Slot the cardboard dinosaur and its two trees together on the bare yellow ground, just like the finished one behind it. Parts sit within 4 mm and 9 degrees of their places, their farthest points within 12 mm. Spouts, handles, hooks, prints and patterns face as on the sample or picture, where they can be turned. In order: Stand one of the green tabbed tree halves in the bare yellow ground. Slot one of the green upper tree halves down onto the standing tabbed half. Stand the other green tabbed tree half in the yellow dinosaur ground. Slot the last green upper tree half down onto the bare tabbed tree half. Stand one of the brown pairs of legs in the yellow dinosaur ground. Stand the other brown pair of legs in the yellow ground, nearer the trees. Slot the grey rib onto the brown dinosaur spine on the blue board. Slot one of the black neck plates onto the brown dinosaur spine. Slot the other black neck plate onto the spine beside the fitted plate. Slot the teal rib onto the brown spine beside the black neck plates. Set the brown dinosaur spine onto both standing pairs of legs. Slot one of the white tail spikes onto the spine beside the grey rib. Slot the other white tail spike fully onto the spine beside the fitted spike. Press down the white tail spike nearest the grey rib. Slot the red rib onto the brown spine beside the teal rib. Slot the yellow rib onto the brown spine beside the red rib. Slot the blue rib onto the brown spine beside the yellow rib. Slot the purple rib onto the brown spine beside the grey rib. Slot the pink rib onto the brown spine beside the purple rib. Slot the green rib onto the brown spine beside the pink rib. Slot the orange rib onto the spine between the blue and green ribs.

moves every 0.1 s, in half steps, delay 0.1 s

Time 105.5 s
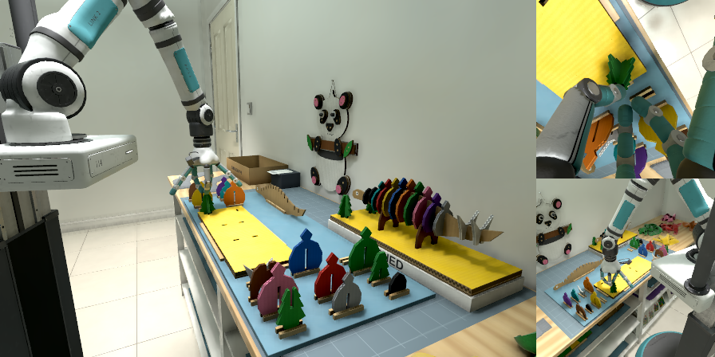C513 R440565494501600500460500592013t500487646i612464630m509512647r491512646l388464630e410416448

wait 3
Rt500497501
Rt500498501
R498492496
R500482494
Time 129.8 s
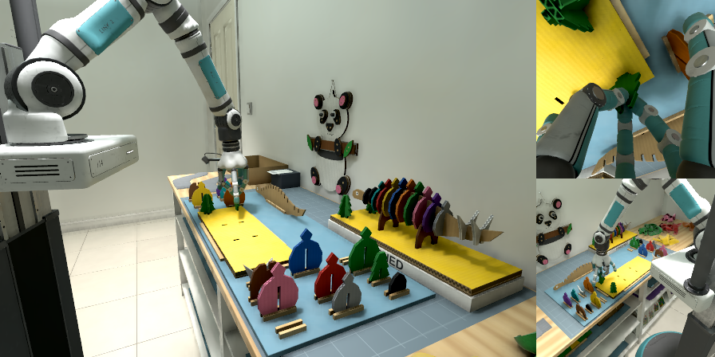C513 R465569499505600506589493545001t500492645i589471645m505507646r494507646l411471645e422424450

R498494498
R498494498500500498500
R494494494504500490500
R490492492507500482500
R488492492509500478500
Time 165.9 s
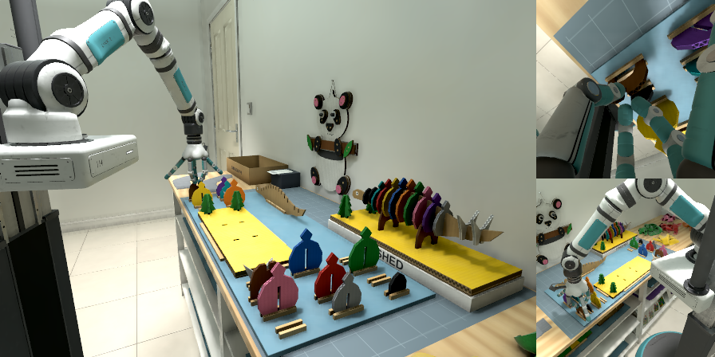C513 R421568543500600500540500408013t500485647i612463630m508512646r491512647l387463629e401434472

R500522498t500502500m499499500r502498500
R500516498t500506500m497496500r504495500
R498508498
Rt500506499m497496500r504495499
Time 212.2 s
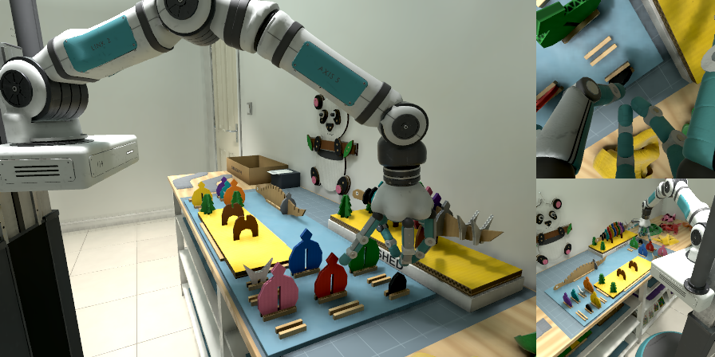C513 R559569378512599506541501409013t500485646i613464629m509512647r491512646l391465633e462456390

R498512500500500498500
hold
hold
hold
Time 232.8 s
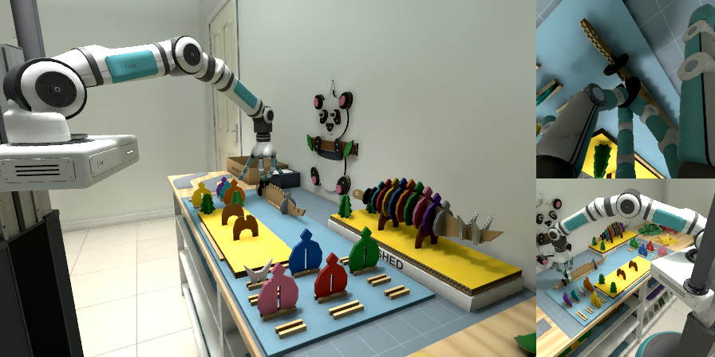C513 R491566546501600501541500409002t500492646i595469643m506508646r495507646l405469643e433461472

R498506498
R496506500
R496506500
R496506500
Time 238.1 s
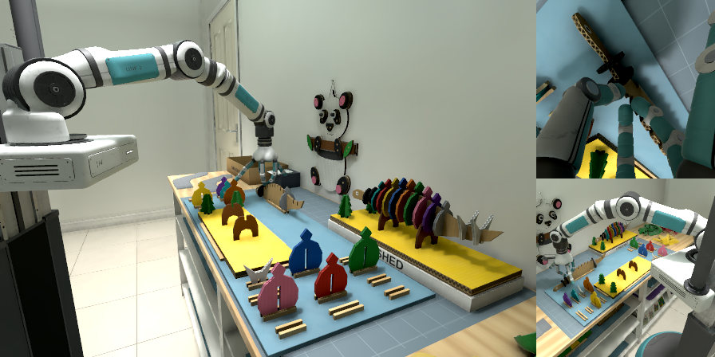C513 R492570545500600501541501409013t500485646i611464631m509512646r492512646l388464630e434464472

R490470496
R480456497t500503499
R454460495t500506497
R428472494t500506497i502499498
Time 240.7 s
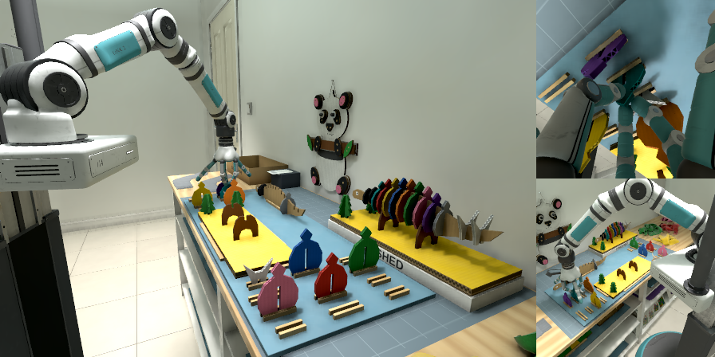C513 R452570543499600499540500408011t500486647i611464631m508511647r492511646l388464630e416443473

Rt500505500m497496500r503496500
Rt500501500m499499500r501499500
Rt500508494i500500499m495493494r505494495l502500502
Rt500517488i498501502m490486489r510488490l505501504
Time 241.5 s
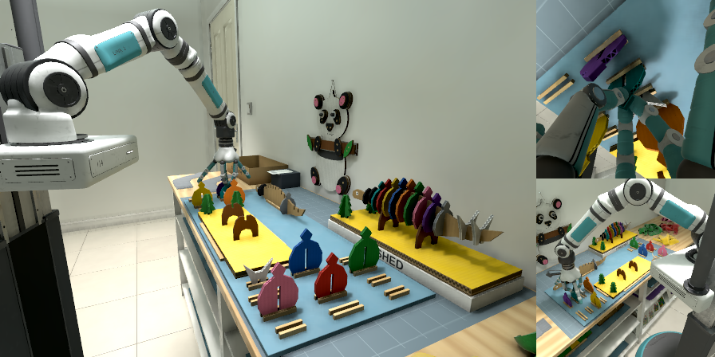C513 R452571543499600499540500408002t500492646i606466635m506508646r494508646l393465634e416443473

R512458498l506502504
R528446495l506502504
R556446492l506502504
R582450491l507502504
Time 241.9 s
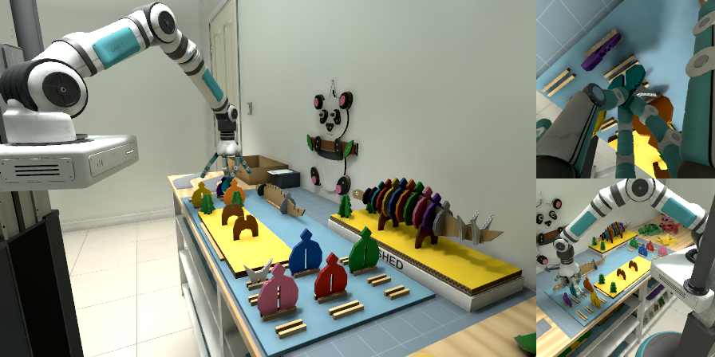C513 R455563543500600500540500408002t500492646i600468640m506508646r494508646l401468640e416439470

R596456493
R598462491
R596468491l504501502
R590472491
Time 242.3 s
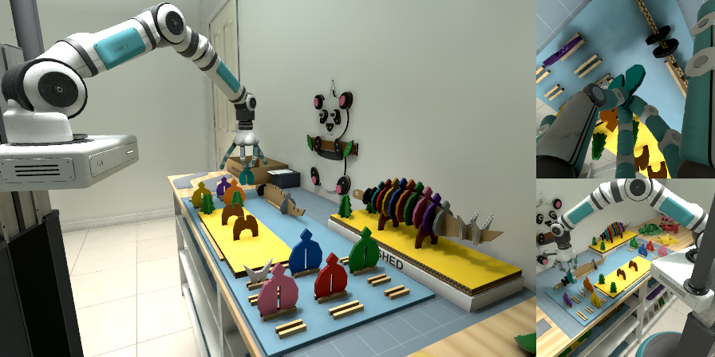C513 R475553542499600499540500408002t500492646i600468640m506508646r494508646l407470643e424442467

R572488492
R552504492500502500500
R526516495
R508518498500500498500
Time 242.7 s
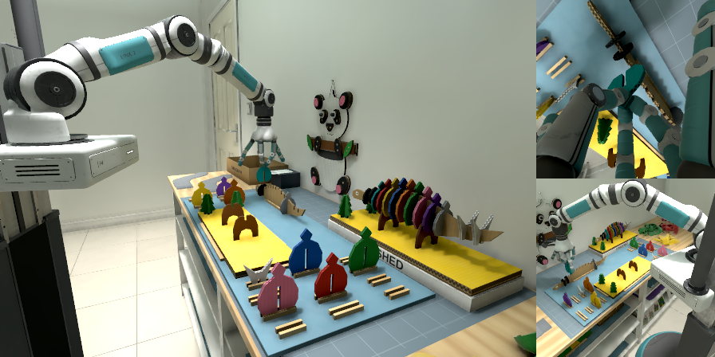C513 R492551540499600499540500408002t500492646i600468640m506508646r494508646l410470645e432450467

R498510498
hold
R498498498
hold
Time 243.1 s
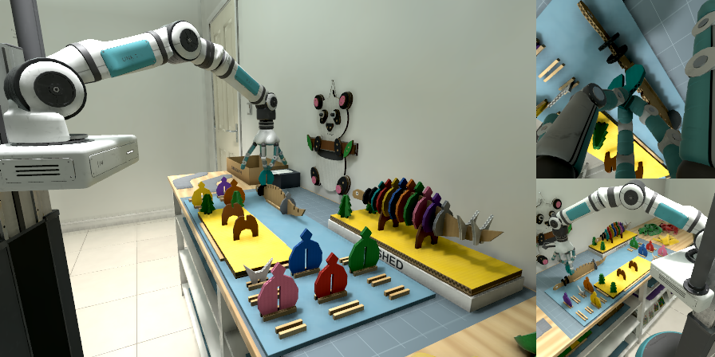C513 R493554540499600499540499408002t500492646i600468640m506508646r494508646l410470645e433452467

hold
R498500500500502500500m487483486r511485488l501501500
R498500502
R498502500498502498500
R498502498
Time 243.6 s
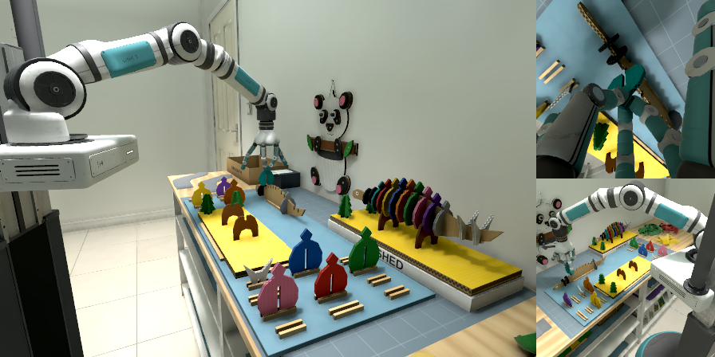C513 R493554541499600499539499408002t500492646i600468640m506508646r494508646l411471645e433453468

R498502498500500500500
R498500498
R498504496
R498506498
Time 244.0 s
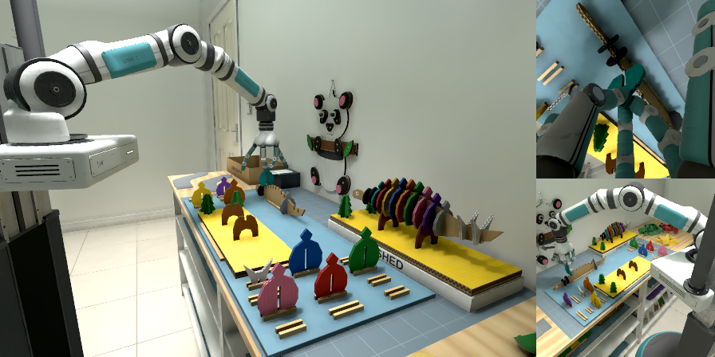C513 R493555541500600498539498408002t500492646i600468640m506508646r494508646l411471645e433454468

R500508498
R498510498
R498512496
R498512496
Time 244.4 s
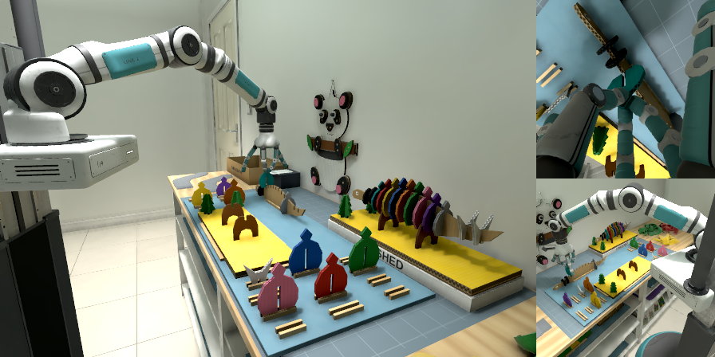C513 R493557541500600498539498408002t500492646i600468640m506508646r494508646l411471645e433455469

R498512496
R498514496
R498514496
R498514498
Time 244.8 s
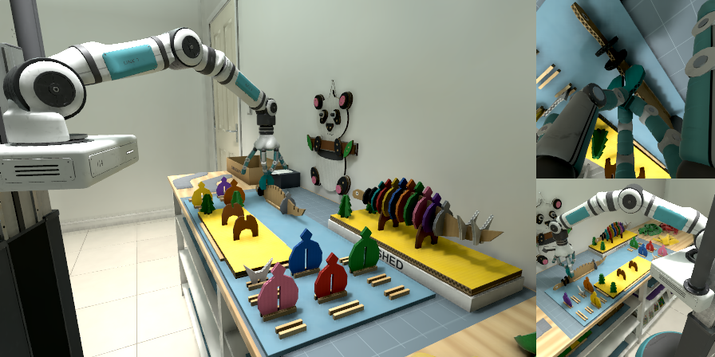C513 R493559541500600498539498408002t500492646i600468640m506508646r494508646l411471645e434457469

R496512498
R496512496
R498514496
R498514496m487483485r511486489
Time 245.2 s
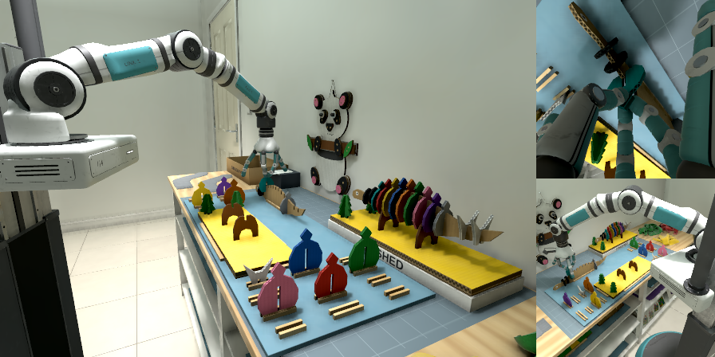C513 R493562541500600498539498408002t500492646i600468640m506508646r494508646l411471645e434458469

R498514496
R498514496
R498514498
R498512498
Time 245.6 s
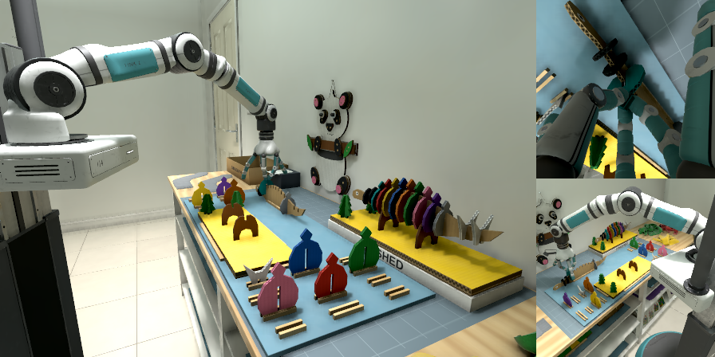C513 R493564541500600498539498408002t500492646i600468640m505508646r494508646l411471645e434459470

R496512496
R496514496
R498514498
R498514498
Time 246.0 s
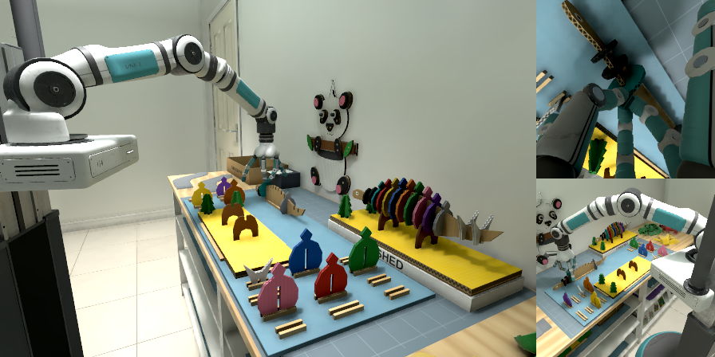C513 R493567541500600498539498408002t500492646i600468640m505508646r494508646l411471645e435460470

R498516496
R498514496
R498512496
R498512496
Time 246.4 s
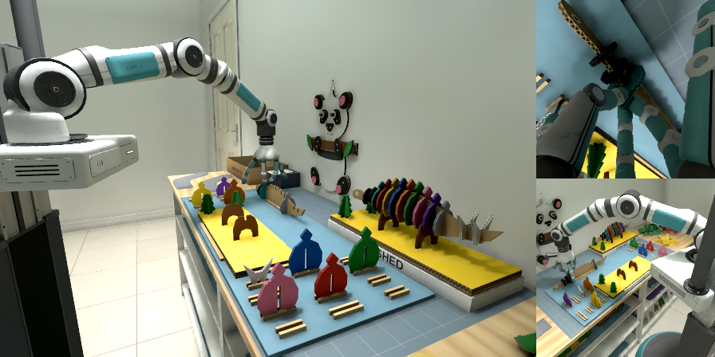C513 R493569541500600498539498408002t500492646i600468640m505508646r494508646l411471645e435462471

R498510496
hold
hold
R496504496t500511493m493491493r506493495
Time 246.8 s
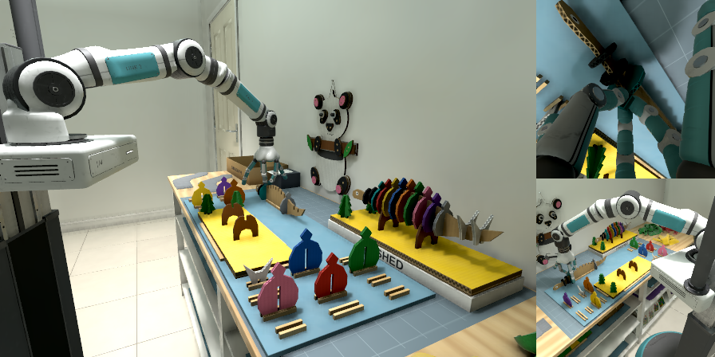C513 R493570541500600499539499408002t500492646i600468640m505508646r494508646l411471645e435463471

R496500496t500499500m500499500r500499500
Rm500501500r500501500
Rr500501500
Rt500500499m500501499r499501499
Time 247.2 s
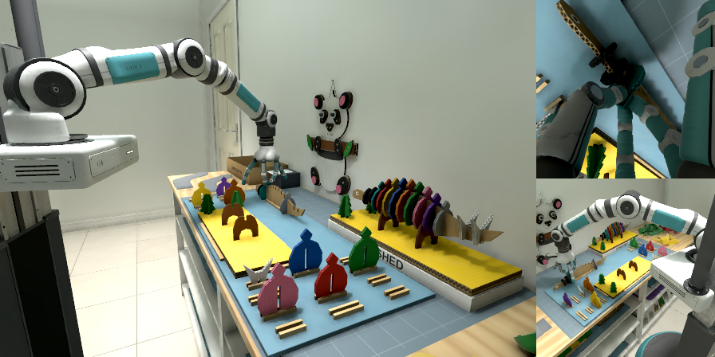C513 R493570541500600498539498408005t500489646i600468640m506508646r493508646l411471645e435462471

Rm501501500r499501500
Rt500498499m502502500r499502500
Rm502503500
R498498496t500498500
R498490496t500499500m502503501r498502501
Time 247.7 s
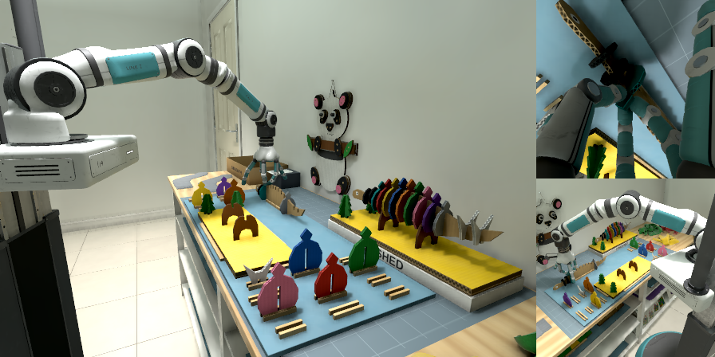C513 R493570541500600498539498408008t500488645i600468640m507509645r493509645l411471645e435462471

R498478496
R500464496502492500500t500500501i504499497l492497496
R502456492502480500500t500499501i506498495l487496493
R505464482500460500500i509497492l487496492
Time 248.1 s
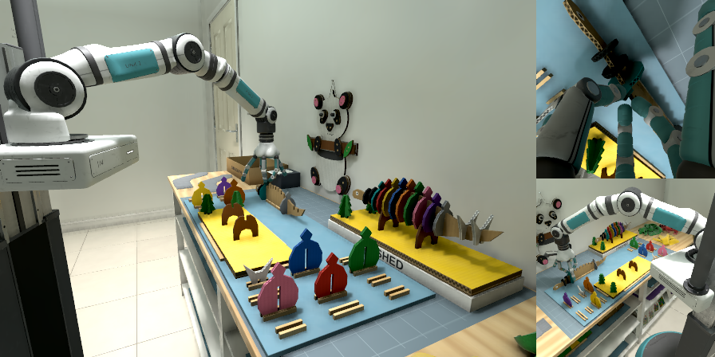C513 R493565540500600499543499410012t500487646i602467639m509512646r491511646l407470643e435459470

R509478474500444500500r500501501l487496491
R511488470500434500500i507497494l489496492
R511494470500428500500t500499500i505498496l492497494
R509496470500426500500l495498495
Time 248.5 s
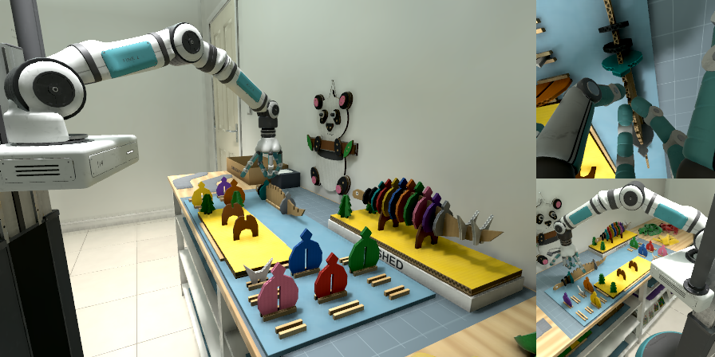C513 R496561535500600499577499436013t500486646i611464631m509512646r491512647l391465633e435454467

R509498470502428500500i501500499
R511498472502428500500l498499498
R511498472500426500500l498499498
R509500470500430502500i502499498
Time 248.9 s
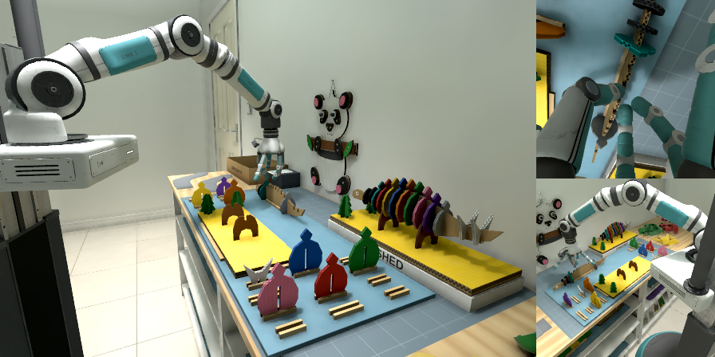C513 R498561529501600500599499487014t500485646i611464631m509512646r491512647l390464632e436450464

R509500470500436502500l498500498
R509502472500446500500
R509506476500458500500i501500499l499500499
R505508484500474500500
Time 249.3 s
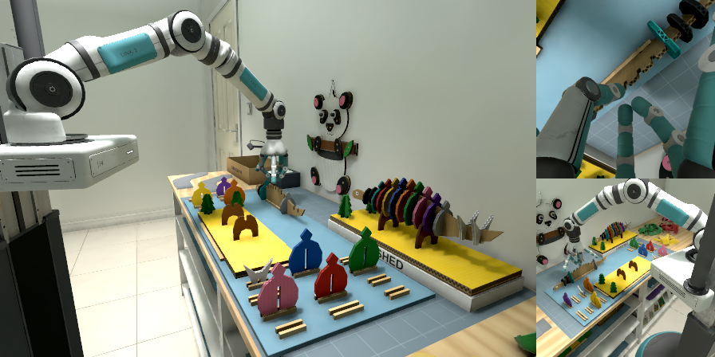C513 R501562523500600500595500532014t500485646i613463629m509512646r491512647l388464629e437448461

R502510490500488500500
R500506494
hold
hold
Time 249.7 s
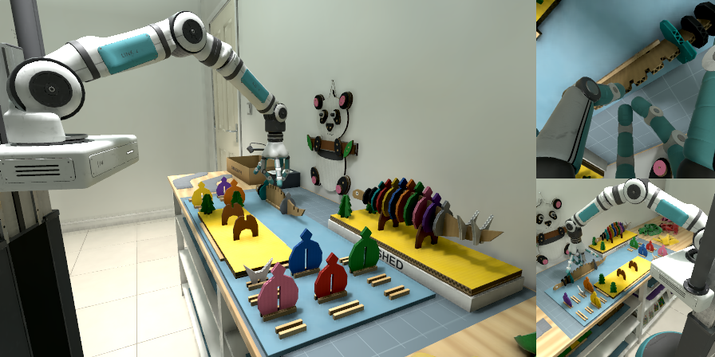C513 R502564522500600500592500540014t500485646i613463629m509512646r491512647l387464629e438449460

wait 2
R496504498
R496512498500502498500
R496518498
R498522498
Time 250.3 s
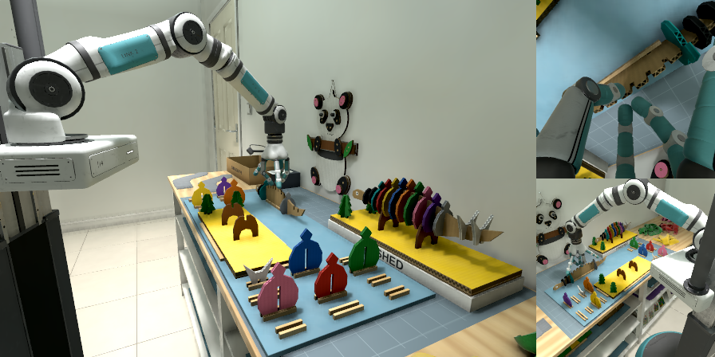C513 R501566522500600500592500539014t500485646i613463629m509512646r491512647l387464629e438450461

R498524498
R498520498t500501501m500500501r502498500
R498512498t500504501m498497501r504495500
R498506498t500505500
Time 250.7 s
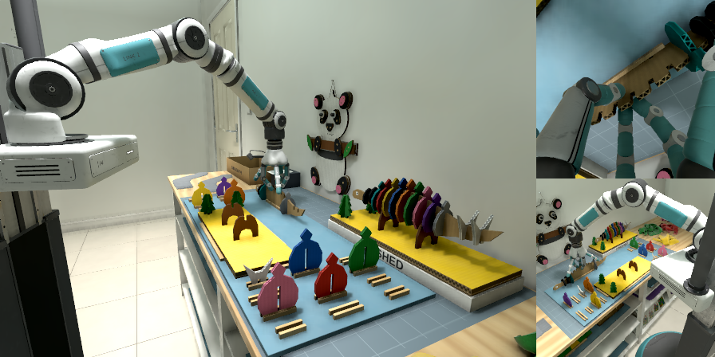C513 R501571522500600500592500539013t500486647i613463629m509512647r492511647l387464629e439453462

Rt500506499m497495499r504495499
Rm496495499r504495501
Rt500500499m496495500r501499499
Rt500505497i499500501m496497497r504495496
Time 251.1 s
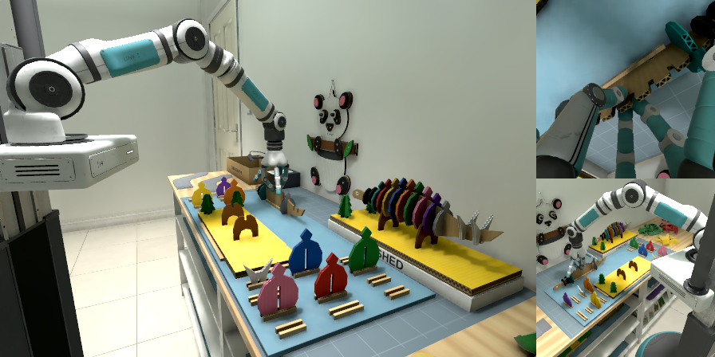C513 R501572522500600500592500539005t500489647i613463629m507509648r494508650l387464629e439453462

Rt500514492i496501504m492491492r509488490l504501504
Rt500522486i494502505m488485486r513483485l506502505
R500496498t500523484i494502506m487483485r514481484l506502505
R500486498i494502505r514481484l506502505
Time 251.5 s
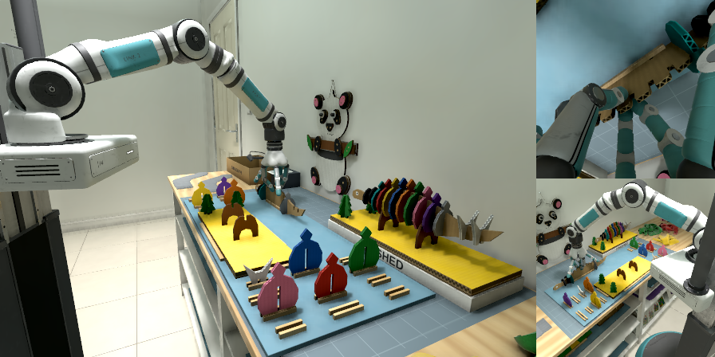C513 R501572522500600500592500539002t500491646i608465633m506507647r495507647l392465633e440453462

R498474498i494502505l506502505
R498450498i494502505m487484486l506502505
R496430494i494502504l506502504
R491416482i497501502l505502504
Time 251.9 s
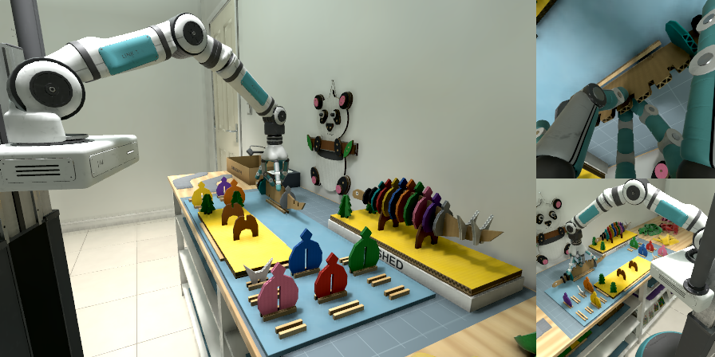C513 R501564522501600500592500539002t500491646i602467638m506507646r495507647l398467638e438450461

R485412464
R474422441i497501502l504501502
R465442419i496501502l500500499
R461462407
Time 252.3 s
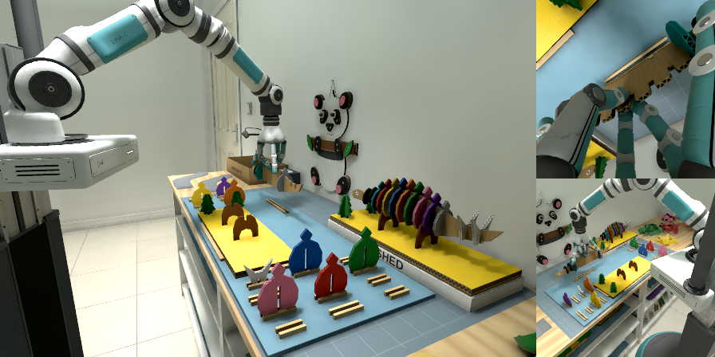C513 R497548512501600500592499539002t500491646i598468641m506507646r495507647l404469642e433435454

R459474403
R457486399i496501502r514481484
R455492397498498502500
R455496399i496502502
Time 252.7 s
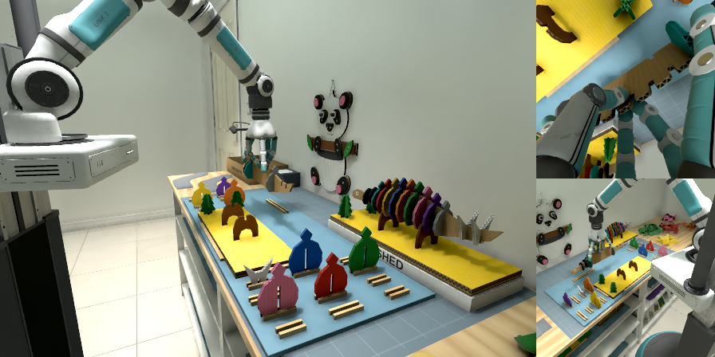C513 R488543491501600500592499539002t500491646i594469643m506507646r495507647l405470643e425420441

R457496399
R457496399i497501501
R457498403
R463506417
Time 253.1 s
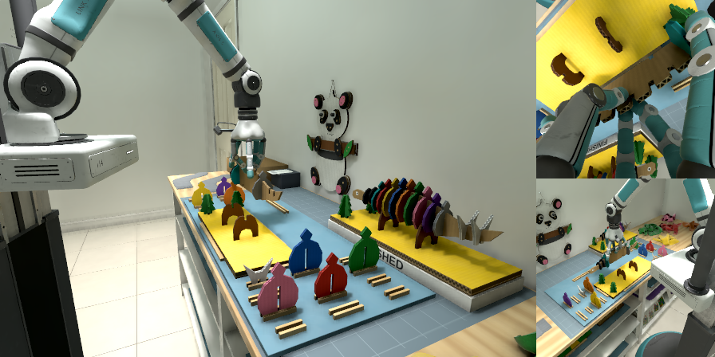C513 R479543469500600500592500540002t500491646i590471645m506507646r495507647l405470643e417411429

R472512435
R483516461
R491518482
R498512494
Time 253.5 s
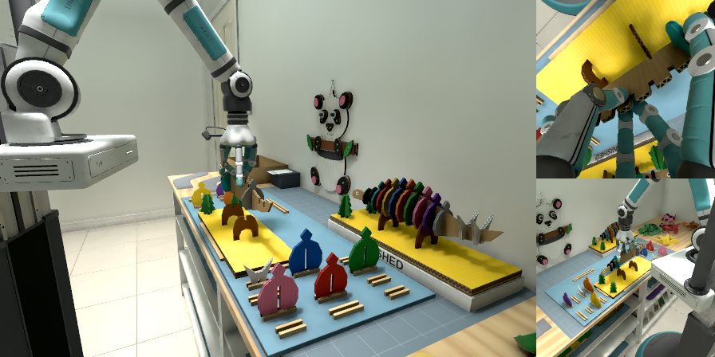C513 R474546457500600500592500540002t500491646i589471645m506507646r495507647l405470643e414408424

hold
hold
hold
R496500498
R494502496
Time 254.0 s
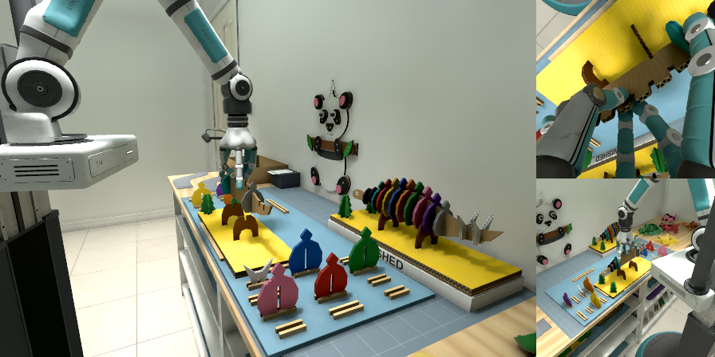C513 R474547457500600500592500540002t500491646i589471645m506507646r495507647l405470643e415408424

R490504494
R490506494502500498500
R492506496
R494508496
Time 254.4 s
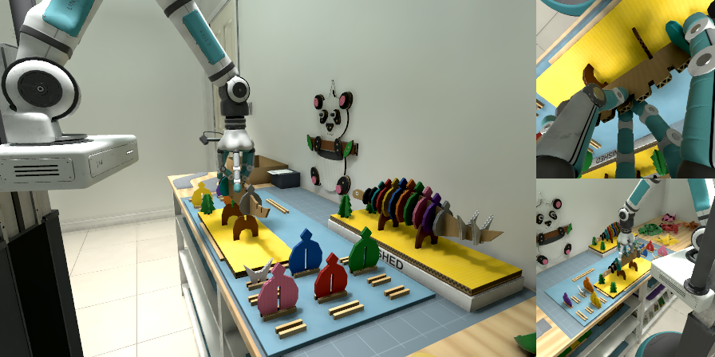C513 R472549457501600500592499540002t500491646i589471645m506507646r495507647l405470643e414408424

R494508496
R496506498
R498504498
R500504498
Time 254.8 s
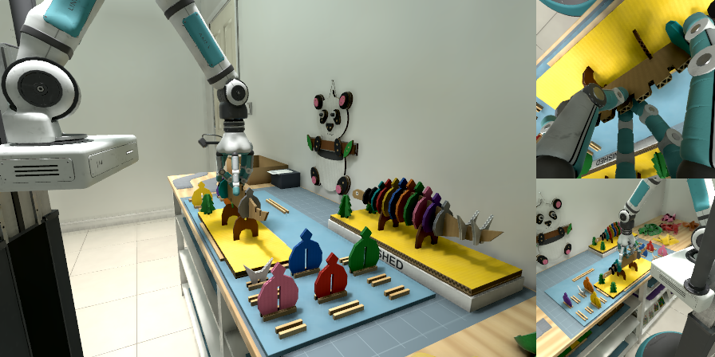C513 R471551457501600500592499540002t500491646i589471645m506507646r495507647l405470643e415409424

hold
R498502498
R498504496
R498506496
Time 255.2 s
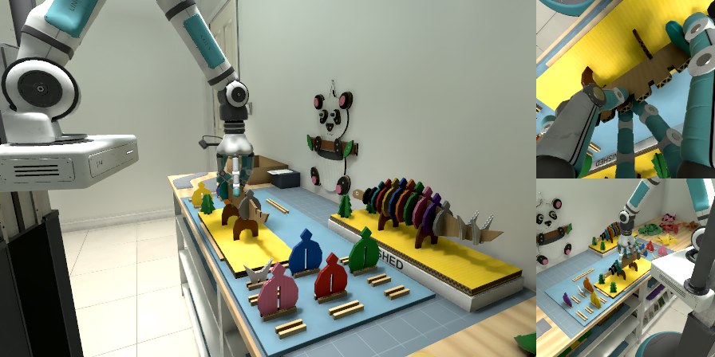C513 R472552457501600500592499540002t500491646i589471645m506507646r495507647l405470643e416409425

R498508498
R498508498t500521485m486485486r514480483
R498508498
R498508498
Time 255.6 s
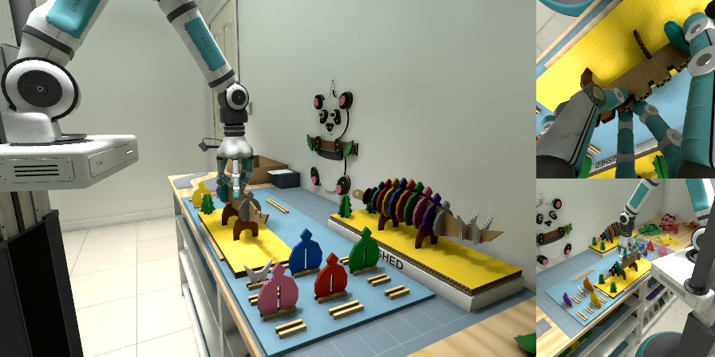C513 R472553456501600500592499540002t500491646i589471645m506507646r495507647l405470643e417410425

R498508498
R498508498
R498510498
R498510498500502500500
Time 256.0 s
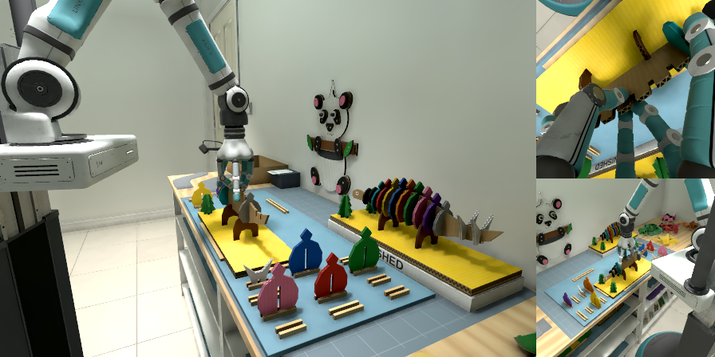C513 R472555456501600500592499540002t500491646i589471645m506507646r495507647l405470643e418410426

R498510498
R496514498500500500500
R496516498
R496516498
